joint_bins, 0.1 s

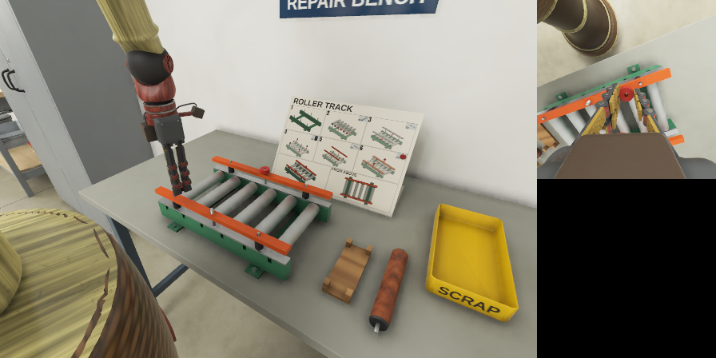R joints -41 12 45 102 2 21 -137, 373 299 153, 0 1 -100, 8 100 1, 28. Torso joints 380. Camera 174 -271 498, 56 64 -52, 74 -67 -3

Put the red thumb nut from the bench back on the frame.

138 125 129 132 129 125 106 45 128
